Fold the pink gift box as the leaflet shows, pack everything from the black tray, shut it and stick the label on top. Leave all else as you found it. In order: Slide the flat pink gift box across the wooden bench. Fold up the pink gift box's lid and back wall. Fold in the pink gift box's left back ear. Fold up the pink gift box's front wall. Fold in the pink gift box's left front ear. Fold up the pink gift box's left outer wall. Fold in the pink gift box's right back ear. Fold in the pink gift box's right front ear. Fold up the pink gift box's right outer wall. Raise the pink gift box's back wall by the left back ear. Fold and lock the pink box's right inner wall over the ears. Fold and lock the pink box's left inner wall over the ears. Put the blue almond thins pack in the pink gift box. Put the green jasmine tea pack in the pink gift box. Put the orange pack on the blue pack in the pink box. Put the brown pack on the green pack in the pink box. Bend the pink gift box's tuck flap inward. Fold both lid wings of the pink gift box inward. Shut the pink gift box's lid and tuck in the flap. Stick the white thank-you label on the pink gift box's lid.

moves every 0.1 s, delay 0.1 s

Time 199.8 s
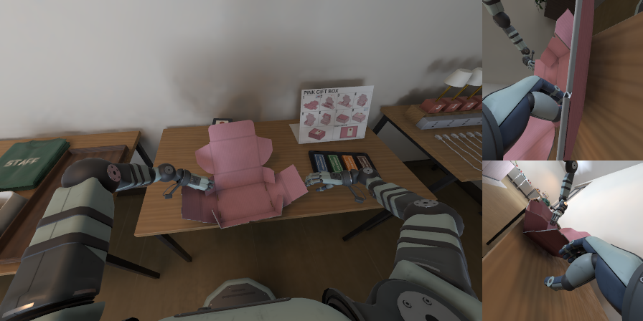C549 R576662349449586508415449513050t512508604i518571605m503570605r490571602e605597287 L460666349522590537405512528000t514469604i517459604m505459605r490455600e421575299

R462500497501499510500m500502500 L507503492496491504500
R458492490502499512500i500501500 L511505488495488506500i499516491m502506497
R461484488502498512500 L513507486493487507500
R466482490502498510500 L512510486492487507500
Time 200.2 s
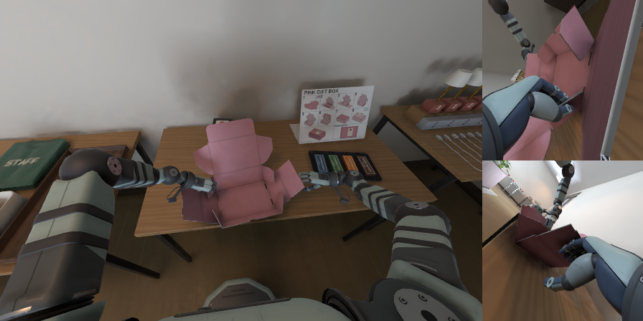C549 R561661349438578509423437511054t512506604i518572605m503572605r490573602e603601288 L463666346513593534401508515000t513469604i517460603m503460604r490455600e425569299

R474486493501499507500 L512512489493487507500
R484492496500499504500 L511514490493487506500
R492497498500500502500t500499500i500502500m500502500r500501500 L510515492494487506500e514499502
R487499495501502501500t500497500i500504500m500503500r500503500 L509515494494488506500e512502502
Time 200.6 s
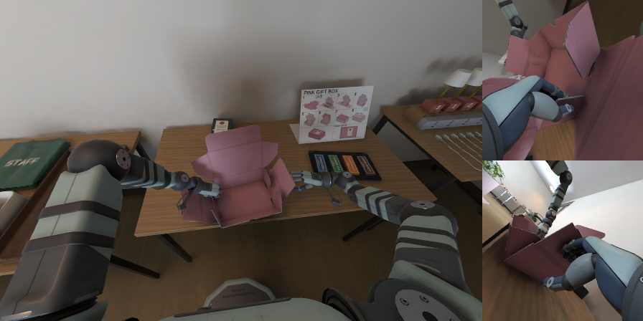C549 R552656346431572508429430509054t512506604i518572605m503573605r490573602e604599287 L468670342499596526400500496000t512469604i517459603m503459604r490455600e431564301

R478499491501504501500t500499500i500502500m500501500r500501500 L508515494495490505500
R474498489500505501500t500496500i500505500m500503500r500504500 L504512495496494503500
R475498488499507500500t500499500i500504499m500501500r500501500 Lt505470484i499513493m501507496
R479500488499509497500t500496500i500508499m500504500r500504500
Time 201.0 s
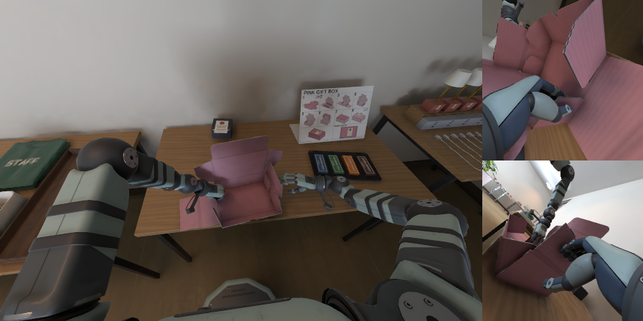C549 R544656343431571513430429513060t512503604i517575606m503576605r490576602e606596287 L470672341490597521401493485000t511469603i517460603m503460604r490455600e436563301

R483502486498511494500t500499500i501505499m500501500r500501500
R486502485498513492500t500496500i502508500m500504500r500504500
R487502484497514491500t500499500i502504500m500501500r500501500
R488502484496514490500t500496500i503507500m500504500r500504500e512490484
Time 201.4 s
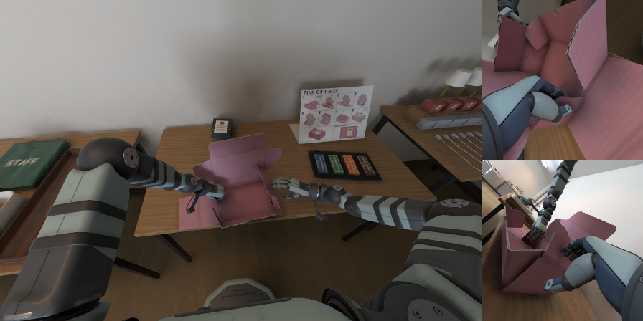C549 R538656338440577523428436527067t512500604i516581605m503579605r490579603e610588283 L470672341490597521401493485000t512469604i517460603m505460603r490455600e436563301

R489502484494515489500t500498500i503503500m500502500r500501500
R490502483494515489500t500495500i503505499m500505500r500504500
R490502483494515490500t500498500i503501500m500502500r500502500
R490502485493516491500t500496500i503503500m500504500r500505500
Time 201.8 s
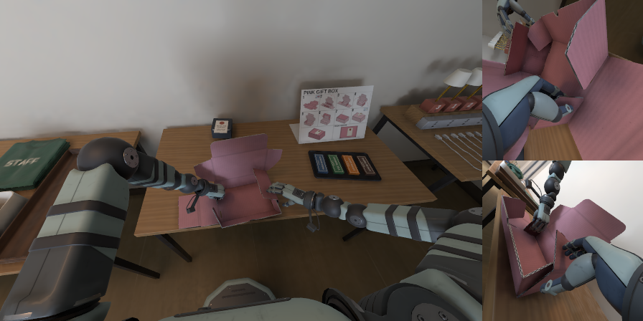C549 R534657332457586528428449547077t512496604i517588604m503583605r490583603e615585277 L470672341490597521401493485000t512469603i517460603m505460603r490455600e436563301

R491502487493517492500t500494499i503504499m500507500r500507500
R490502489494517493500m501507500
R489502491494517495500i502501499m501505500
R489501492494518495500t501499500i502499500m501503500
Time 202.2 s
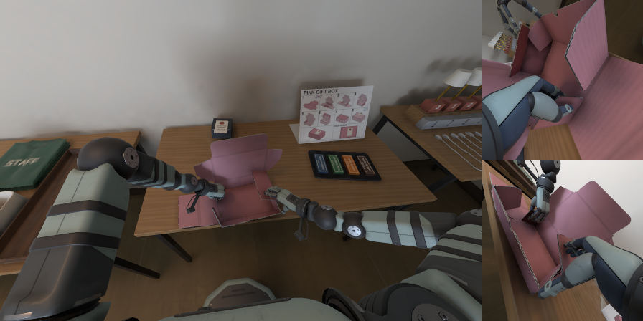C549 R532658327474592529438461568081t511490603i518593603m503590605r490590603e615585276 L470672341490597521401493485000t512469603i517460603m505460603r490455600e436563301

R489501493494516496500i502498501m501501500
R492502495496510497500i502497501
R496502498i502495501m501498500
R498502499499500499500i502494502
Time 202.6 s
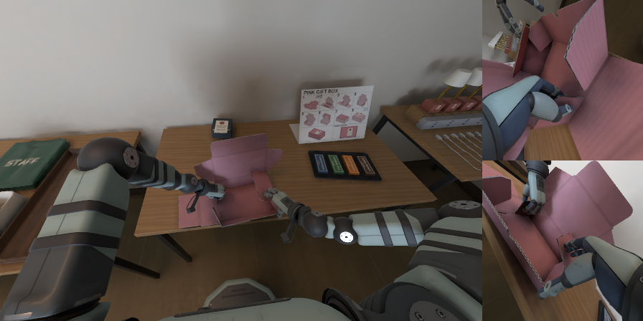C549 R530657325483595528451468581081t513490603i518593602m503593605r490590603e612587281 L471672341490597521401493485000t512469603i517460603m505460603r490455600e436563301

Ri502493502m501497500
Ri501491503
Ri501488504m500497501
Ri501486504
Ri501486504m500498501
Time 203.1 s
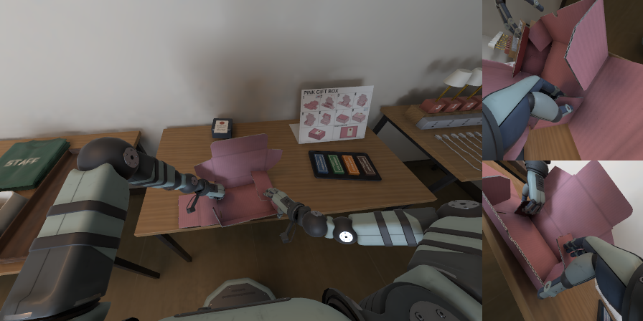C549 R529657325483595528452468581081t513490603i518591603m504591605r490590603e612587282 L471672341490597521401493485000t512469603i517460603m505460603r490455600e436563301

Ri501486503
Ri501486503
Ri501486503m500501500
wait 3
R500511499502496501500
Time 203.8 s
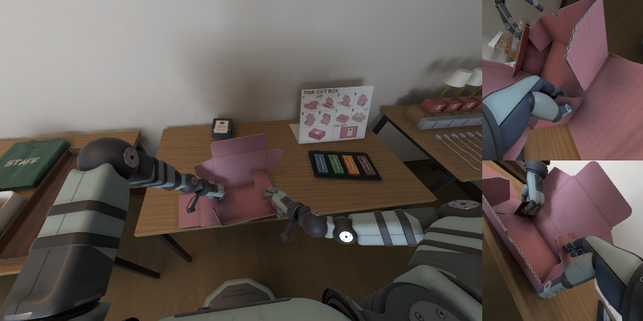C549 R529657325483594528452467581081t513490603i518587604m504590606r490590603e612587282 L471672341490597521401493485000t512469603i517460603m505460603r490455600e436563301

R500516500505494503500t500501501i501492503m500498500r500498500
R500514501504495502500t500503501i500496502m500499500
R497511504t500509502i500490502m500497500r500495500
R495509507t500520504i500484503m500492501
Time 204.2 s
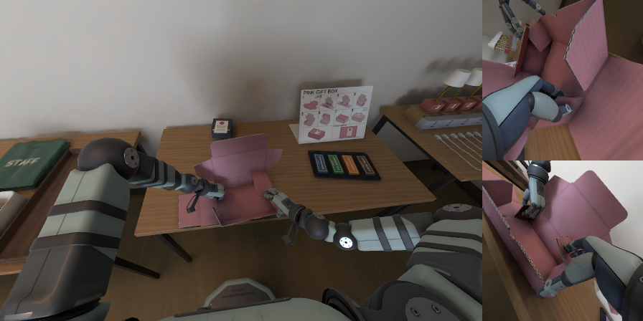C549 R529659326477591534449459576081t513492604i517589604m504590605r490588603e612589282 L470672342490597522401493485000t512469603i517460603m505460603r490455600e436563302

R495508508498499498500t500522503i501482503m500492501r500494499
R495508509t501533501i501476502m500490501
R495507508499500499500t502536500i501475502m500489501
R495506508t502534498i501475500m500489500r500498500
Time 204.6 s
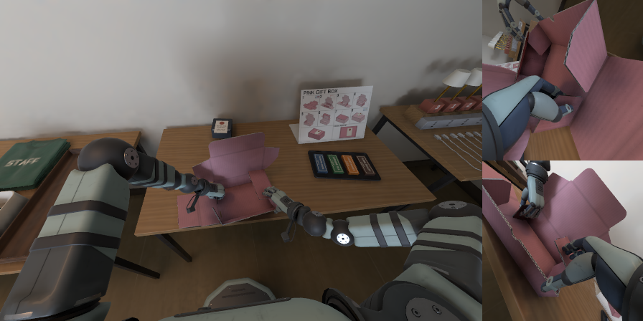C549 R528659329477591534449459576057t512510607i517578606m503582606r490581602e611589283 L470672342490597521401493485000t512469603i517459604m505460603r490455600e436563302

R496502507t502522494i500479497m500488499r500495500
R497500506t502519490i500474494m500478497r500492500
R497500507501500500500t501510494i500480496r500490500
R497500505t499499499i500490499m500490499r500490500
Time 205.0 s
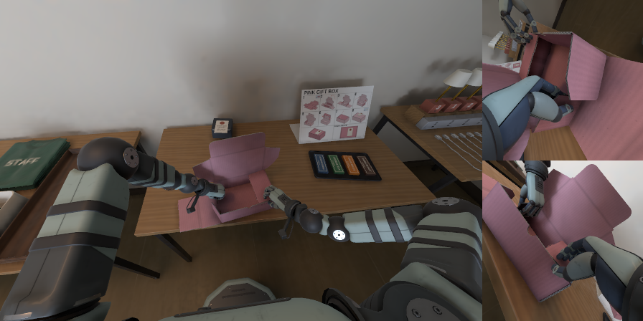C549 R527660331477591534449459576010t514534602i517553604m503562604r490575602e609590285 L471672341490597521401493485000t512469603i517459604m505460603r490455600e436563301

Rt499492502i500500501m500498501r500489500
Rt499494502i500501501r500489500
R499501501t499496501r500489500
Rt500497501r500489500
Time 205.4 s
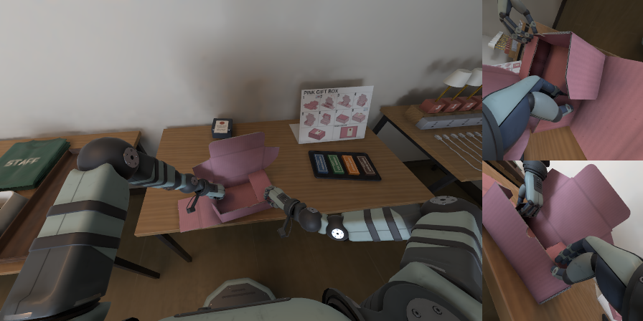C549 R526660332477591534449459575012t513528603i517549604m503556604r490561602e609590286 L471672341490597521401493485000t512469603i517459604m505460603r490455600e436563301

Rt500497501i500501501m500500501r500490500
hold
Rr500494500
R500503500499500500500t499499500i500501500
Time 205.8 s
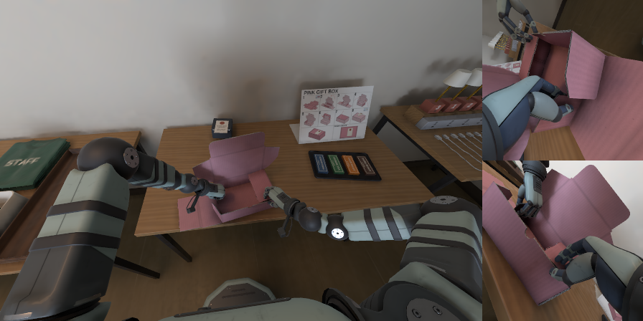C549 R526659332477591535449458575016t513525604i517550605m503557605r489554603e609590286 L471672341490597521401493485000t512469603i517459604m505460603r490455600e436563301

R500504500t499493501i500508501m500506501r500504501
R500506501498499499500t499483501i500520501m500516500r500515500
R500506502t500478500i500525500m500516500r499521500
R500505503498499499500t500481499i500520499m500515499r500524499e500500500
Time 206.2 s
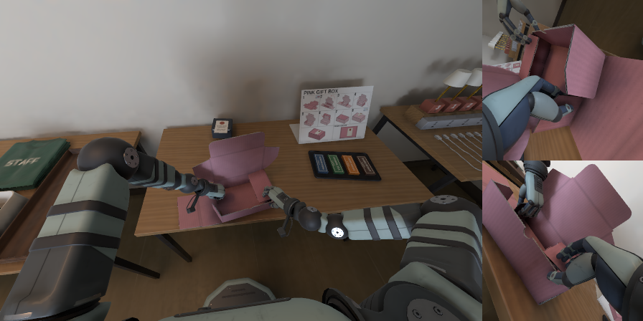C549 R526660332477591534448460575039t513514605i517564606m503567606r489561603e609589286 L471672341490597521401493485000t512469603i517459604m505460603r490455600e436563302

R499504503498499499500t500488499i500510499r500517498
R499503502498500499500m500506500r501508498
R499503501498499499500t500499500m500503500r500501500
R499503502498499499500t500501500r500498500
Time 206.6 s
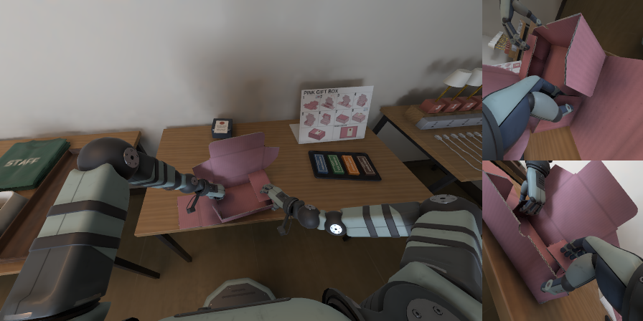C549 R526662333478592531447462576068t513498604i517578605m503579605r490581602e608589286 L471672341490597521401493485000t512469603i517459604m505460603r490455600e436563301

R499503502498499499500
R499504502498500499500r500499500
R499504502498500498500
R500504502498499498500
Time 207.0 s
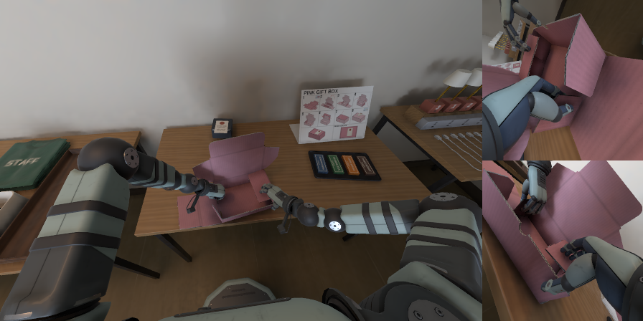C549 R526662334479593529446464576067t513499604i517578605m503580604r489579602e608589287 L471672341490597521401493485000t512469603i517459604m505460603r490455600e436563301

R500505503m500499501
R500507503497499498500m500498501
R500512503494500496500
R500517503491500494500m500498502
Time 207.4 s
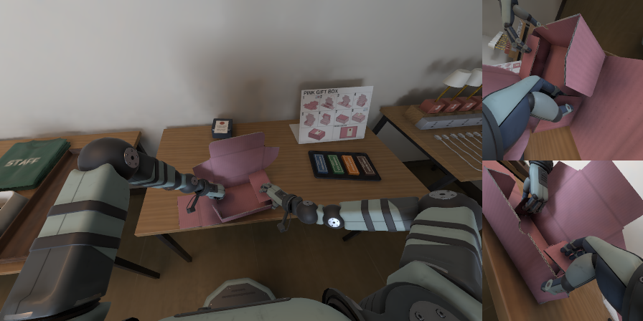C549 R526663335480594527444466576067t513499604i517578605m504580604r490580602e607588289 L471672341490597521401493485000t512469603i517459604m505460603r490455600e436563302

R502521502489500493500m500497502r500498501
R504524501488500492500t500502501
R505525500490500493500t500503501m499495503r499495502
Rm499493503r499493502
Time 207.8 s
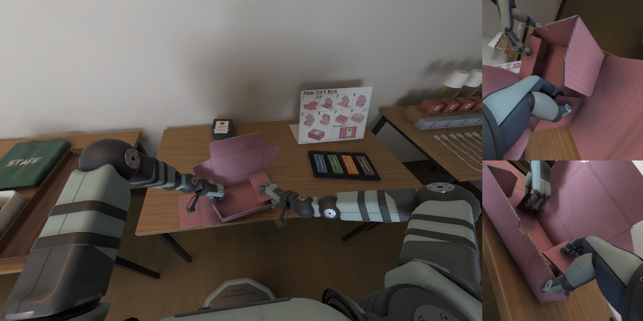C549 R526664337485597521442474578070t513498604i517578605m505583604r491584601e605585293 L470672343490597522401493485000t512469603i517459604m505460604r490455600e436564303

Ri500499500m499495503r499494502
Rt500508501i500497501m499495502r499491501
R505523500t500513501i500494501m499493502r499489501
R505517500493501497500t500516501i500492501m499492502
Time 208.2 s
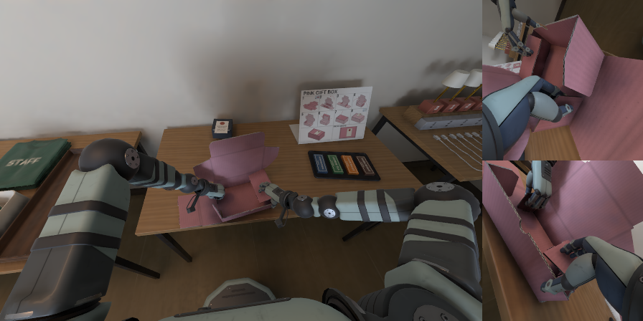C549 R526664337486597522442474577069t513499605i517577606m505584603r491585601e605585293 L470672343490597522401493485000t512469603i517459604m505460604r490455600e436564303

R504511500494501498500t500517500i500493500
R503505499496501499500
R502499500498501500500
R501495502499501500500t500514500
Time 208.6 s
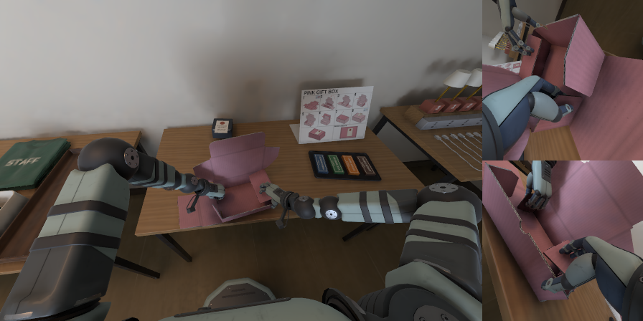C549 R526663335485596522442474577065t513502605i518574606m505584605r491584601e606585291 L471672341490597521401493485000t512469603i517459604m505460603r490455600e436563302

R499493503499501500500t500511500i500498500m499493500
R497495505t500507500m499494500r499493501
R495497507i500500499m499495500r500493500
Rt500502500r500493500
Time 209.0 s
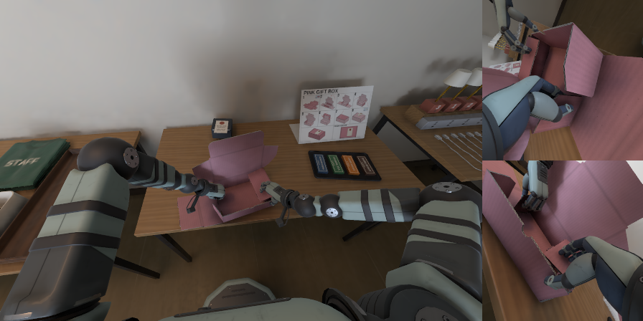C549 R526661336485596522443473578051t513509605i518570606m504576605r490573602e606583291 L471672341490597521401493485000t512469603i517459604m505460603r490455600e436563301

Rt500501500
hold
Rt500501500
hold
Rt500500499
R500502500
R500503501i500501500
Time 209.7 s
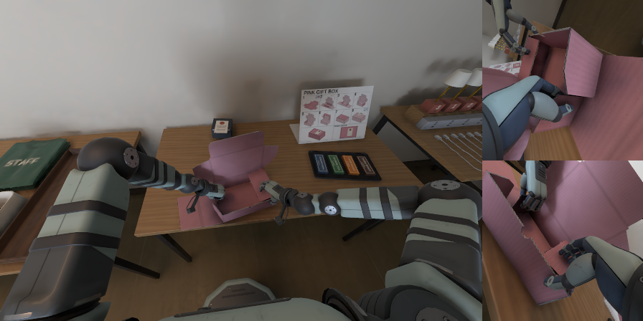C549 R525661337485596522443474578052t513507605i518570605m503573605r490569602e605583291 L471672341490597521401493485000t512469603i517459604m505460603r490455600e436563301

hold
hold
hold
R500504500499500500500
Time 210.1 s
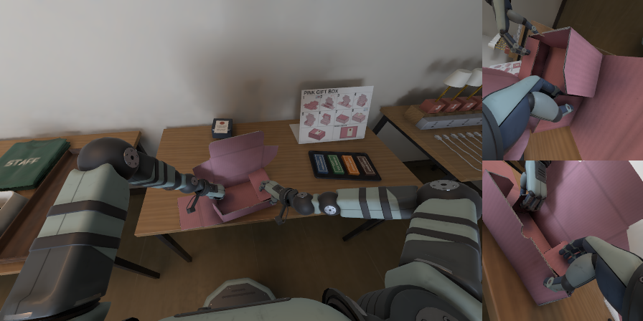C549 R525661338485596522443473578053t513506604i518570605m503573605r490569602e605583292 L471672341490597521401493485000t512469603i517459604m505460603r490455600e436563301

R500507500498499499500t500501501
R500508500
R500509500498499499500e498503502
R500509500497499499500t500501500e497505502
